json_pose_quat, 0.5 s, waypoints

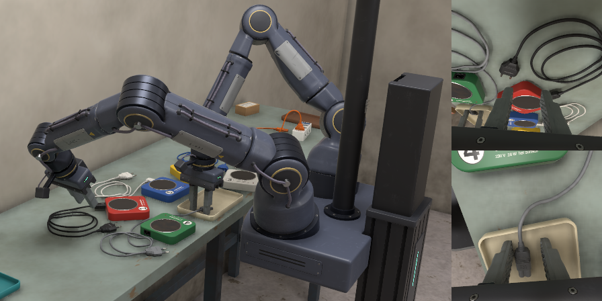R 367 -2 18, 0 0 -100, 99 -12 0, 34. L 543 264 90, -5 -57 -82, 100 -8 0, 34. Camera -495 1577 813, 43 -84 -33, -88 -47 6
{"right": {"position": [0.367, -0.002, 0.018], "rotation": [0.001, -0.747, -0.665, -0.002], "gripper": 0.034}, "left": {"position": [0.543, 0.264, 0.090], "rotation": [0.202, 0.700, 0.649, -0.221], "gripper": 0.034}}

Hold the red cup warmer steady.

{"right": {"position": [0.366, -0.002, 0.058], "rotation": [0.000, -0.747, -0.664, -0.001]}}
